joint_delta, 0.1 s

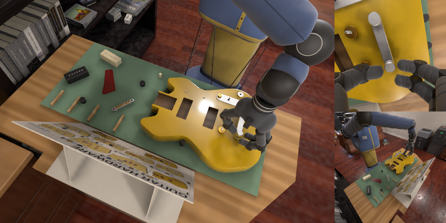R joints 115 -10 -109 77 -73 29 93, 742 296 82, 1 0 -100, 12 99 1, 21, tips 0 -24 158, 15 21 160, -15 19 159. Torso joints 550. Base. Camera 1154 244 716, -47 -24 -85, -56 82 8

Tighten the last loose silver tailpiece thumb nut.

R528491460507551536263499t500500500i500499500m500502500 T499 B500500500
